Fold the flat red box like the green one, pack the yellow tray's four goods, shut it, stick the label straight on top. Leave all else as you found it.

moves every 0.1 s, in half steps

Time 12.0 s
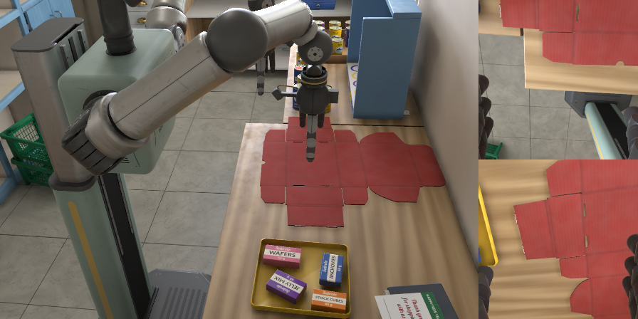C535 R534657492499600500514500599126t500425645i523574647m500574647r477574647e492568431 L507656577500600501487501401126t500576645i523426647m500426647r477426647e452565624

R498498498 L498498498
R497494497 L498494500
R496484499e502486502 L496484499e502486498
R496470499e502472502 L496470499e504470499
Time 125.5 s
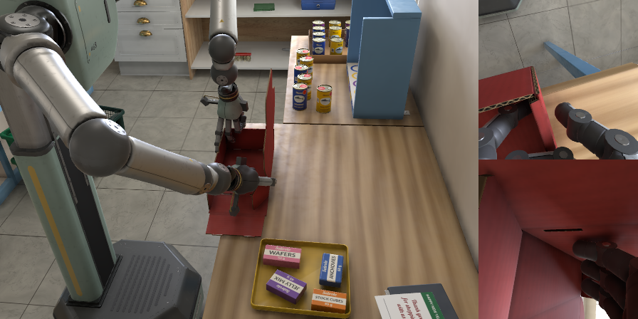C535 R501700507546557568412517545049t500463645i523522642m500530647r477530647e433606415 L486694563509597522537476590019t500506643i523404634m500469650r477522596e482577603

L500512502502476500500
L500514502502478500500m500503500r500500501
L502514502502482502500m500505500r500500501
L503514503503486503500m500505500r500501502
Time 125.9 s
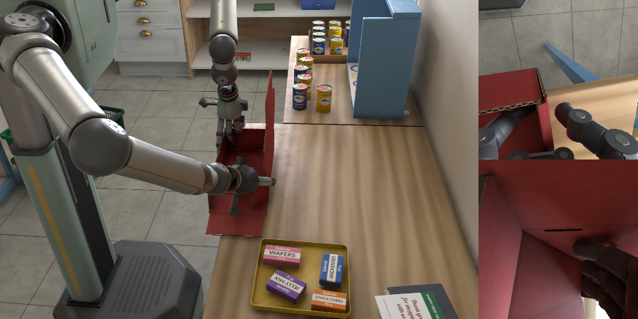C535 R501700507546557568412517545050t500463645i523522642m500530647r477530647e433607415 L484694563507597522527476593018t500506643i523406635m500471650r477523594e482578604

Lm500506500r500500505
Lr500499507
Lr500496510
hold
L507516504
L507522504
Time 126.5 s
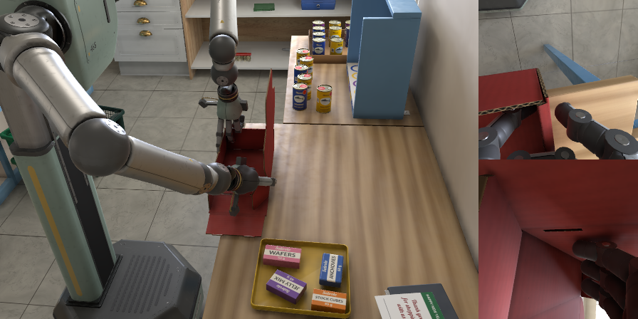C535 R501700507546557568412517545050t500463645i523522642m500530647r477530647e433607415 L484694563508597523527476593016t500506643i523406635m500472650r477524595e482579603

L507528504r500497502
L507532506r500495504
L507536508503490503500r500494508
L506538510r500495512
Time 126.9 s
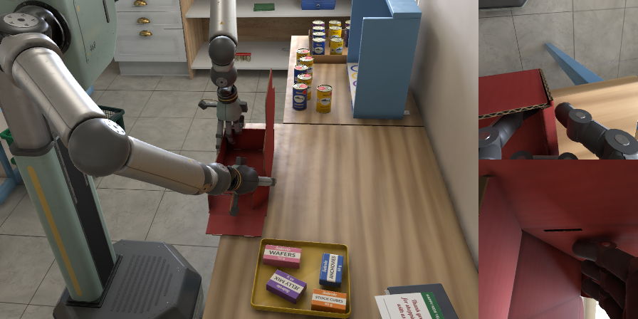C535 R501700507546557568412517545050t500463645i523522643m500530647r477530647e433607415 L484695563508597522527477593014t500506643i523405634m500474650r477524588e482580604

L508538510m500503500r500495512
Lm500504500r500495512
L508536512
L508536512
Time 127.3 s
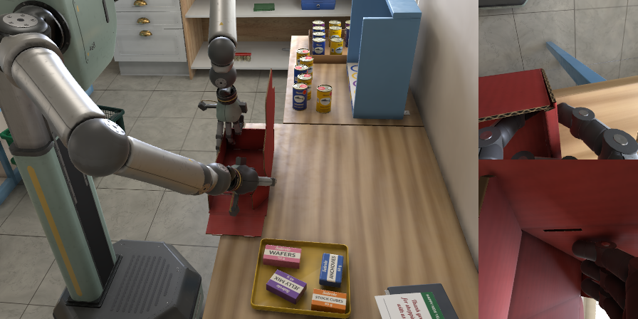C535 R501700507546557568412517545050t500463645i523522643m500530647r477530647e433607415 L484696562509597521527477594011t500505642i523404634m500476650r477524583e482580604

hold
hold
L507538514
L507542514e502526484
L505546513e502526482
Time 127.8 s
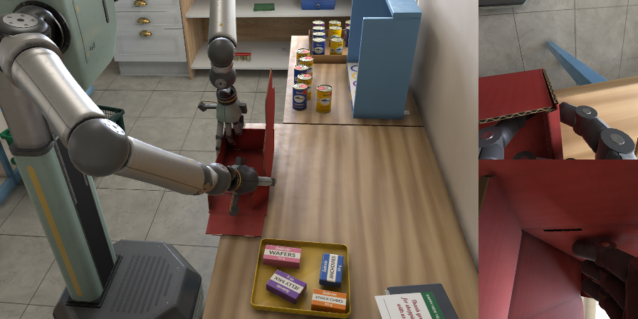C535 R501700507546557568412517545050t500463645i523522643m500530647r477530647e433607415 L484696562510597521527477594012t500506643i523404634m500477650r477524580e482580603

L505548515
L504550517
L504550517t500501499r500497513
L504550519r500497513
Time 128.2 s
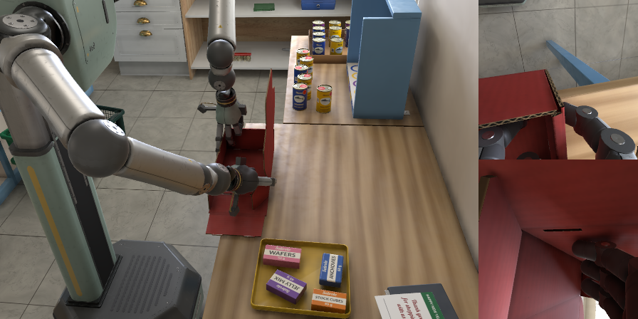C535 R501700507546557568412517545050t500463645i523522643m500530647r477530647e433607415 L484697561510597521527477594012t500507643i523403633m500478650r477524575e482581602

L506550520r500497513
L505546522r500498512
Lt500499499r500499512
Lr500499512
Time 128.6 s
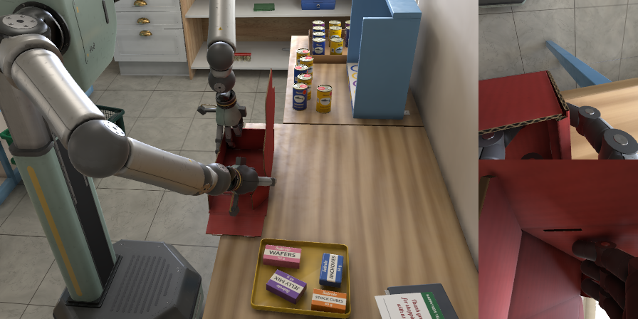C535 R501700507546557568412517545050t500463645i523522643m500530647r477530647e433607415 L484698561510597522527476593013t500509643i523402633m500478650r477522569e482581601

hold
hold
hold
L507532524
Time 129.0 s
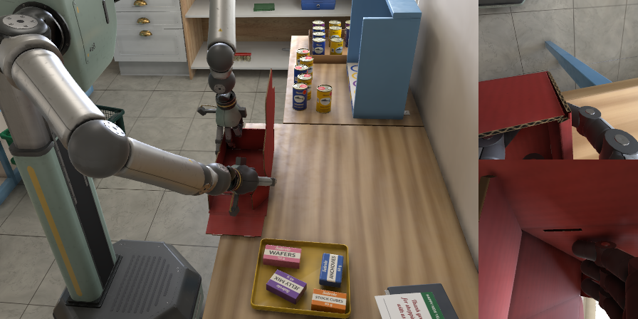C535 R501700507546557568412517545050t500463645i523522643m500530647r477530647e433607415 L484698561510597522527476593014t500509642i523402632m500478650r477520566e482582600

L507524524
L507516524
L507508522r500500511
L509500523t500499499r500500511
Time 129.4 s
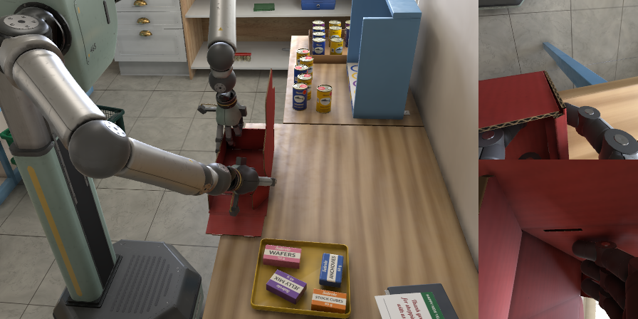C535 R501700507546557568412517545050t500463645i523522643m500530647r477530647e433607415 L484697561509597524527474593013t500508642i523402632m500478650r477520571e482581600

L508496520r500499511
L509494516r500499511
L505492513m500503499r500499510
Lm500505499r500498511
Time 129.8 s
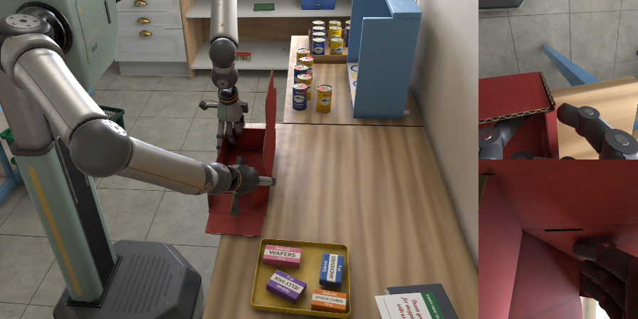C535 R501700507546557568412517545049t500463645i523522643m500530647r477530647e433607415 L485695563507597524525475593017t500508641i523403633m500474651r477519582e482579602

L505500507
hold
hold
Lt500489494m500493498r500500507
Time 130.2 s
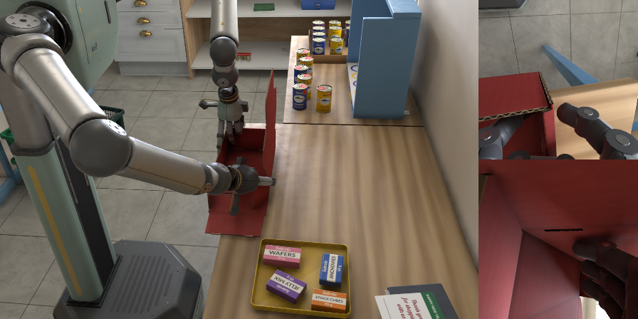C535 R501700507546557568412517545049t500463645i523522643m500530647r477530647e433607415 L485695564507597524525475594017t500508642i523403633m500473651r477519584e482579602

Lt500483492m500504498r500499509
Lt500482488m500518496r500498510
L505504503t500486490m500518498r500497511
Lt500481483m500515497r500496511
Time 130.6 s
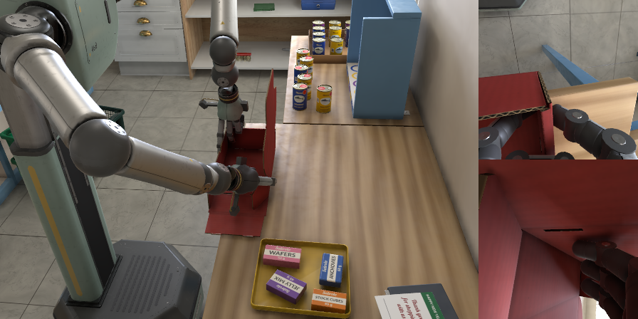C535 R501700507546557568412517545049t500463645i523522643m500530647r477530647e433607415 L485694564507597524525475594008t500499638i523403633m500473650r477520587e482579603

Lm500515497r500496511
Lt500482485r500496511
Lt500483485m500517496
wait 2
L504514499
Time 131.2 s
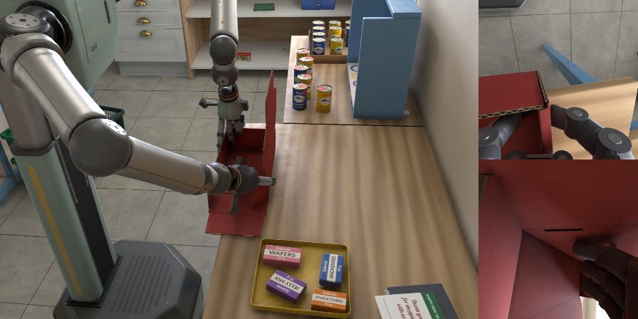C535 R501700507546557568412517545049t500463645i523522643m500530647r477530647e433607415 L485694564507597523525475594008t500497637i523402633m500472651r477519589e482579603

L504520501
L503528503
L503534505
L503540507r500502504
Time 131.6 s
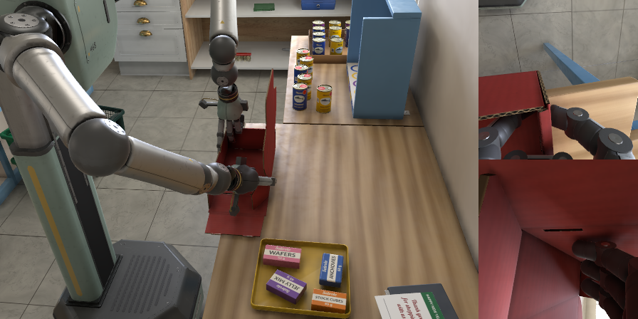C535 R501700507546557568412517545049t500463645i523522643m500530647r477530647e433607415 L485695564508597522525476594007t500497637i523402632m500472650r477519587e482579604

L503546507r500502504
L502548509r500502504
L504548511
L504550511r500500507
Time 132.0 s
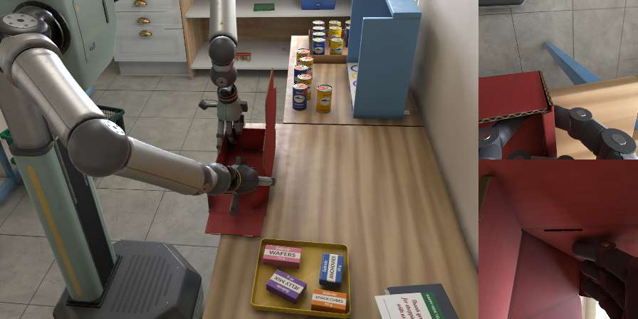C535 R501700507546556568412517545050t500463645i523522643m500530647r477530647e433607415 L485695564509597522526477594007t500499636i523403633m500475649r477520583e482580604

R506504501500500500500 L506504501500500500500r500498509
hold
Lm500516496r500500507
Lm500516496r500500507
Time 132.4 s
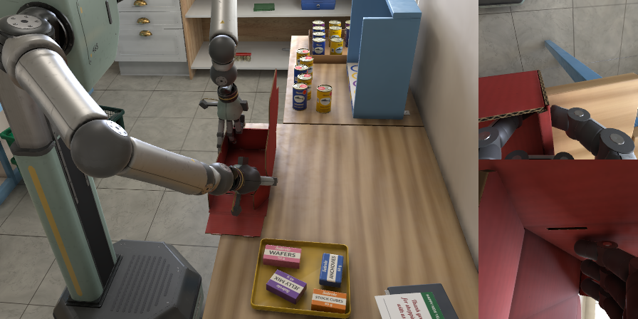C535 R502700507546556569412517545048t500464645i523524644m500530647r477530647e433607415 L485695564510597521527477593007t500498636i523403633m500473650r477519587e482579605

Lr500500507
Lr500499507
Lt500512508m500494499r500499508
Lt500514507m500493498
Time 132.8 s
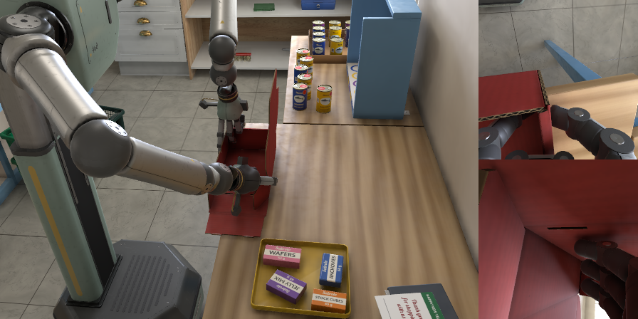C535 R502700507546556569412517545048t500464645i523524644m500530647r477530647e433607415 L485695564510597521527477594009t500499637i523403633m500472650r477520588e482579605

Lt500517506m500493498r500498509
L502508500t500507501m500495497r500498509
Lt500497498m500500499r500497510
Lt500494498i500499499m500502500r500496510
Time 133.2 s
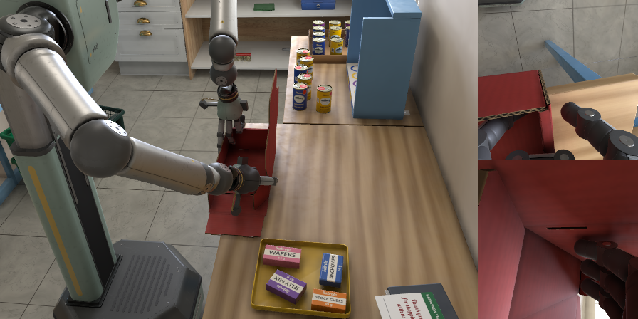C535 R502700507546556569412518545048t500464645i523524644m500530647r477530647e433607415 L485695564510597521526477594028t500511644i523404634m500466647r477521591e482579605

hold
R497506503
hold
hold
R496510501 L500506498
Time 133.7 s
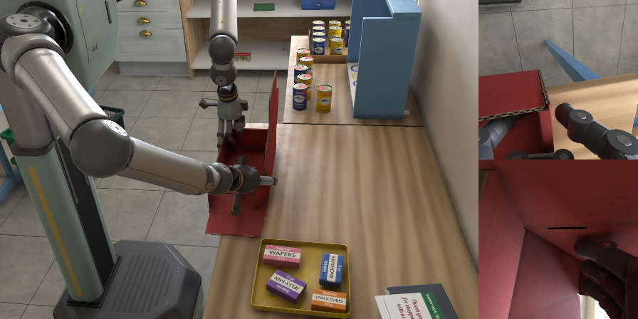C535 R502700507546556569412518544048t500464645i523524644m500530647r477530647e433607415 L485694564510597521526477594020t500506642i523404633m500468648r477521592e482579605

R496516501 L500504498
R494520499498502498500 L501502496
R493526496 L499498494
R493530496498502498500 L500496492t500501502r500501504
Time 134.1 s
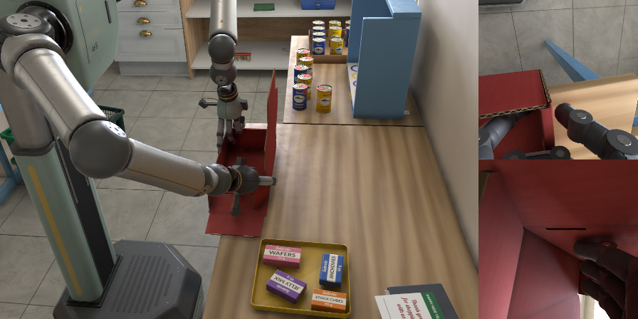C535 R502700507547555569412519545049t500464645i523523643m500530647r477530647e432607415 L485694563510597521526477594020t500506642i523404633m500468648r477520596e482579605

R493532494 L501498494r500503502
L503500497r500506500
Lt500501501r500506499
Lr500501500
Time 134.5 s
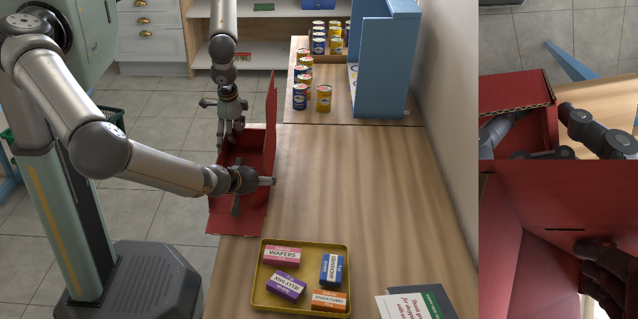C535 R502700507547554569413519545049t500463645i523522643m500530647r477530647e432608415 L485693563509597522526477594021t500507644i523403633m500468648r477524598e482579604

Lr500498500
Lr500497500
L502502502
L503506507
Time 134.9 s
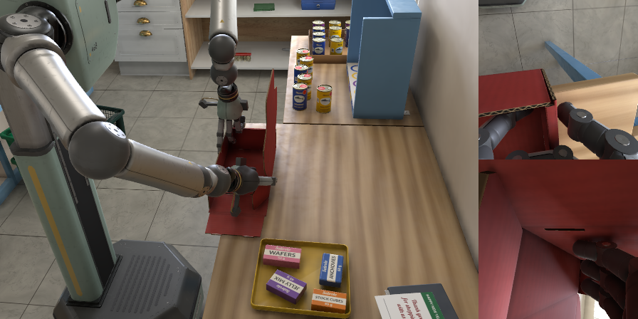C535 R502700507547554569413519545049t500463645i523522643m500530647r477530647e432608415 L485694563509597522526477594022t500507644i523403633m500468648r477522597e482579604

L503510507r500499500
L501514506
L501520506r500498503
L502526509502498502500r500497506
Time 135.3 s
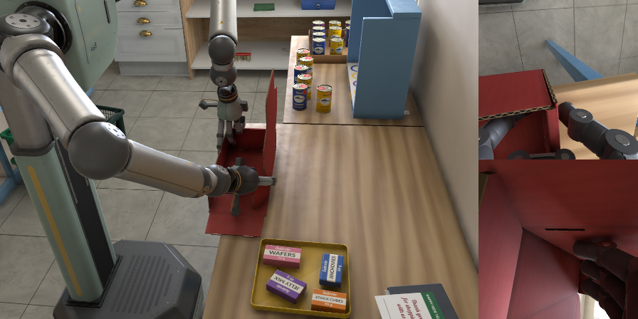C535 R502700507547554569413519545049t500463645i523522643m500530647r477530647e432608415 L485695563510597521526477594022t500507644i523402632m500468648r477523592e482580604

L502532511r500496510
L501536513r500495512
L501534513r500495512
L501534515
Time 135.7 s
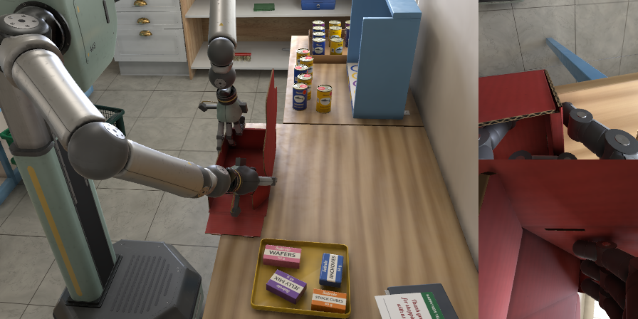C535 R502700507548554569413519545049t500463645i523522643m500530647r477530647e433608415 L485696562512597520527477594022t500507644i523402632m500468648r477523587e482581604

hold
hold
hold
L501518513503496505500
L500506510
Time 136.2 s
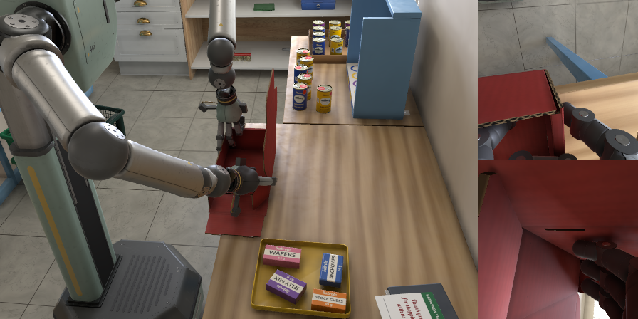C535 R502700507548554569413519545049t500463645i523522643m500530647r477530647e433608415 L485696562512597520527477594021t500507644i523402632m500468648r477523587e482581604

L498494508501496504500
L497482503499498506500t500499500r500498509e498484508
R493532492 L498472502492498508500r500498508e496474528
L498464500487498513500r500500505
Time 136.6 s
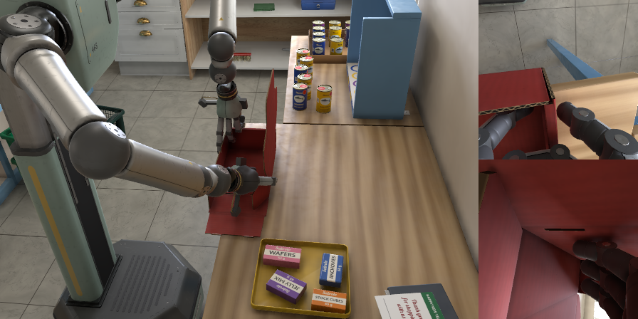C535 R502700508547555569413519545049t500463645i523522643m500530647r477530647e432608415 L485693563510598520526478594022t500508645i523402632m500468648r477520599e482577607

L500464502482498515500r500501500
L502468502481498512500r500501497
L507476497484494509500m500500499r500501496
L514480493489488506500m500499499
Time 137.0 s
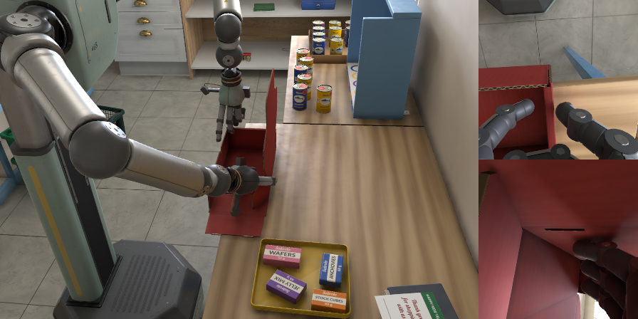C535 R502700508547555569413519545049t500463645i523522643m500530647r477530647e432608415 L485685562501600506525494597021t500507644i523403633m500468648r477521599e479574619

L517484489491488504500
L514490493493490503500
L509496498
L504500499
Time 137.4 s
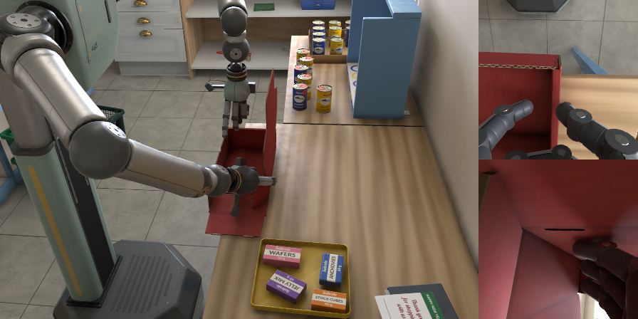C535 R502700508547554569413519545049t500463645i523522643m500530647r477530647e432608415 L488683561499600501518499598022t500507644i523403633m500467647r477522598e478573622

hold
hold
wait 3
L498502498
hold
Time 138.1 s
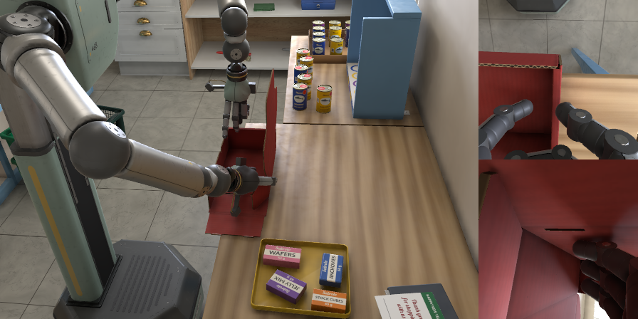C535 R502700508547554569413519545049t500463645i523522643m500530647r477530647e432608415 L488683561499600501518499598022t500507644i523403633m500467647r477522598e479574622

hold
L502500500
hold
Lt500516501i500510508m500507500r500496509
Li500516510r500494511
